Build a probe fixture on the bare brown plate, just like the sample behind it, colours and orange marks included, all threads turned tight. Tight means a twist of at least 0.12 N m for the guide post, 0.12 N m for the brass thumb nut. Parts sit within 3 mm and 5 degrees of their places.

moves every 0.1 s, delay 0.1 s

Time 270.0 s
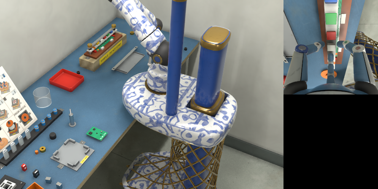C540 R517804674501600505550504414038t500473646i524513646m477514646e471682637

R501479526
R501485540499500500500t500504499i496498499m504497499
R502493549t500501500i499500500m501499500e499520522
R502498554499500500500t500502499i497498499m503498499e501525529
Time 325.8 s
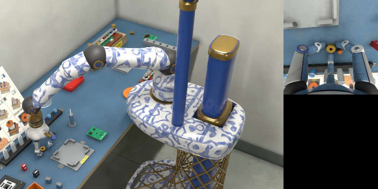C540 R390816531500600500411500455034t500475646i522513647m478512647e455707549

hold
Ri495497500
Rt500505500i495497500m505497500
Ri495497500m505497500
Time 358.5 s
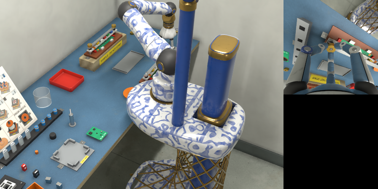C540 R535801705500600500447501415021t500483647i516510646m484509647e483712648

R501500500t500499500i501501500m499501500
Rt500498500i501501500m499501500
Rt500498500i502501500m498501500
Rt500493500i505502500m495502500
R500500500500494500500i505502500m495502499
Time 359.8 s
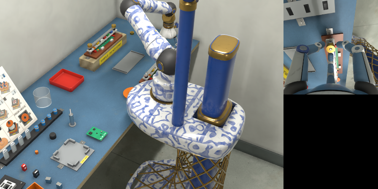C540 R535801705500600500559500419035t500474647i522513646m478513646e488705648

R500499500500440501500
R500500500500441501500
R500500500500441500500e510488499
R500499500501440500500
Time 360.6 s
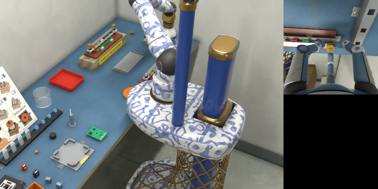C540 R535801705500600500568500573035t500474647i522513646m478513646e498694648

R500500500500441500500
R500499500500441501500
R499499500500441501500e516491499
R500499500500440500500
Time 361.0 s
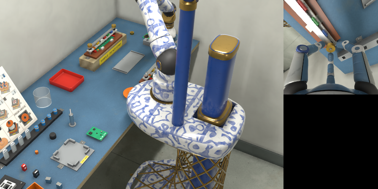C540 R535801705500600500499500600035t500474647i522513646m478513646e503690647

R500500500500440500500
R500500500500440500500
R500499500500440500500
R500499499500440500500
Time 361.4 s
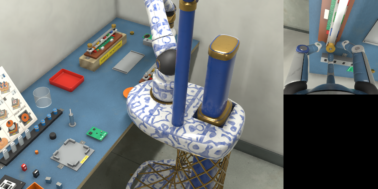C540 R535801705500600500416500554035t500474647i522513646m478513646e513686647

R500499500500441501500e517494499
R500500500500447501500t500506499i496498500m504498500
R499500500500457500500
R500500500500472500500t500505500i496498500
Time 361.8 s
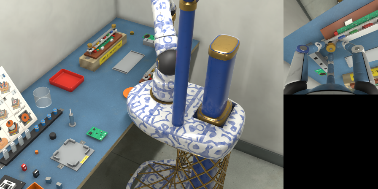C540 R535801705500600500403500476031t500477646i521512646m479512646e519684646

R500500500t500504500i496497500m504498500
R500500500500500500500t500504500i496497500m504498500
R500500500500504500500t500505500
R500500500500511500500t500501500i499499500m501500500
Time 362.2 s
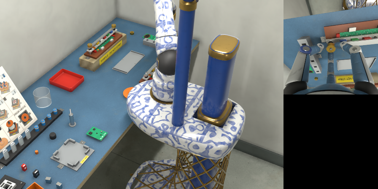C540 R535801705500600500408500461023t500481647i517510647m483510647e520683646

R500500500500522500500t500504498i494497497m505497498
R499500500500535500500t500508496i488493494m510493495
R499500500500546500500t500511495i485492492m513491493
R500500500500553500500t500511495e481506501
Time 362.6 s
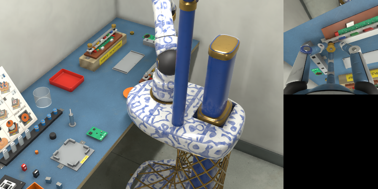C540 R535801705500600500400500499021t500482647i517509647m484509646e517684647

R500500500500556499500
R500500500500556499500i487493493m512493493
R500500500500556500500
R500500500500556500500
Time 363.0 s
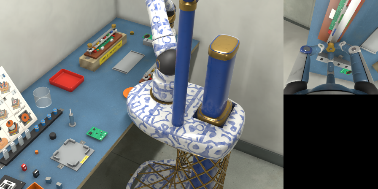C540 R535801705500600500431500572020t500482647i516509646m484509646e509687647

R500500500500556500500e482510501
R500500500500556500500
R500500500500556500500
R500500500500556500500
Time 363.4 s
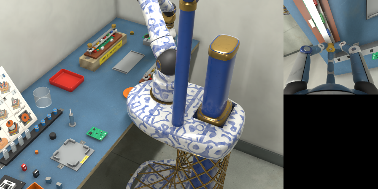C540 R535801705500600500505500600020t500482647i516509646m484509646e502692647

R500500500500556500500e483513501
R500500500500556500500
R500500501500556499500
R501500501500556499500
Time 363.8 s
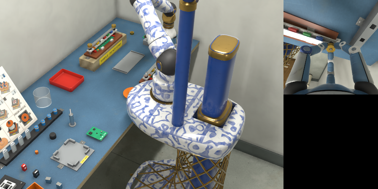C540 R535801705500600500570500571020t500482646i516509646m484509646e496696648

R500500500500556500500
R501500500500556500500e488513501
R501500501500556500500
R500500501500552499500t500511495i486496494m510490494
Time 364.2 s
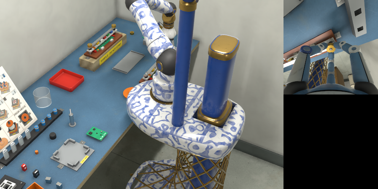C540 R535801705500600500599500487021t500482646i517506646m486511646e490702648

R501500500500544500500i486499495m509487494
R501500500500533500500i485501495m507485494
R501499500500523500500e495506500
R500499499500514500500i486504496m506482494
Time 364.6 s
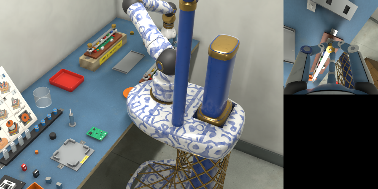C540 R535801705500600500576500435020t500482646i516503645m487514646e488705648

Ri486505495m506481493
hold
Ri486506495
hold
Rt500506497i493502498m504490497
Rt500501500i499500500m500499500
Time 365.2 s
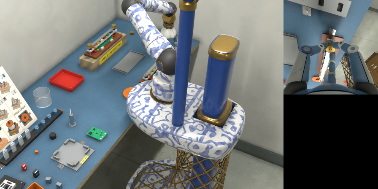C540 R535801705500600500570500429022t500481647i517504646m487515646e488705648

Rt500499500i501500500m499500500
Rt500499500i501501500m498500500
Rt500498500i501502500m497500500
Rt500498500i501502500m497501500
R500500500t500495499i504505500m494501500
Ri504507500m495499500
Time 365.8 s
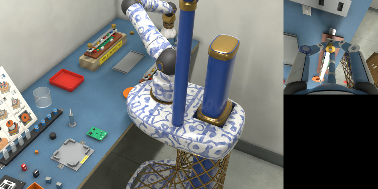C540 R535801705500600500570500429026t500479647i519506646m484515646e488705648

Rt500497500
Ri501504501m497498501
hold
Rm499499500
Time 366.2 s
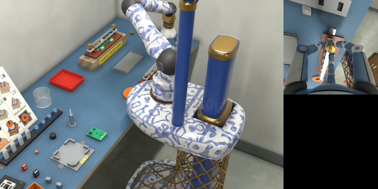C540 R535801705500600500570500429035t500475647i522513647m478514647e488705648

R500500500500499500500
R500500500500495500500m500499500
R500500500500491500500
R500499500500490500500
R500499500500492500500
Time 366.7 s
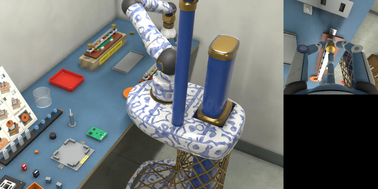C540 R535801705500600500575500434035t500475647i522513647m478513647e488705648

hold
R500500500500499500500
hold
hold
R499500500t500502499i498499499m503498499
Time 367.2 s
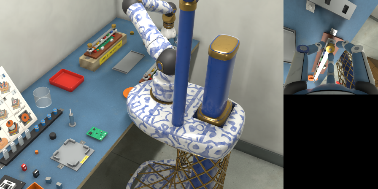C540 R535801705500600500580500439035t500475647i522513647m478513647e488704648

Rt500506498i492496497m508495497
R499500500t500505500i496498500m504497500
Ri497498501m503498501
Rt500502501i503501501m498501501
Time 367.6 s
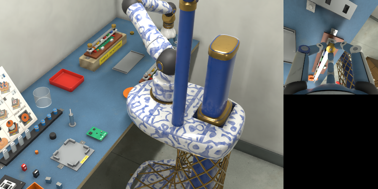C540 R535801705500600500580500439025t500480646i518510647m482510647e488704648

Rt500504500
Rt500505500
Rt500501500i499500500m501499500
Rt500507497i489494496m512494495
Rt500514492i480489490m521488489
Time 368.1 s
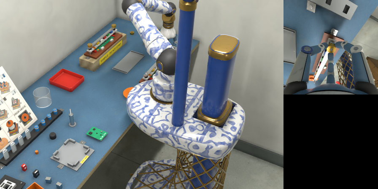C540 R535801705500600500580500439025t500482647i519511646m481511647e488704648

Rt500519489i476486485m525486484
Rt500513493i484491491m518490490
R500500500499502500500t500512494i485492492m517491491
R501499500500505500500i485493492
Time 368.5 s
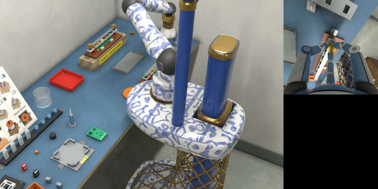C540 R535801705500600500579500439020t500484646i516508645m483509646e488705648

R501499500500510500500
R500500499500516500500
R500500500500520499500t500514493i482492490m519489489
R500499500500522499500t500512494i483495492m516489491e495507500
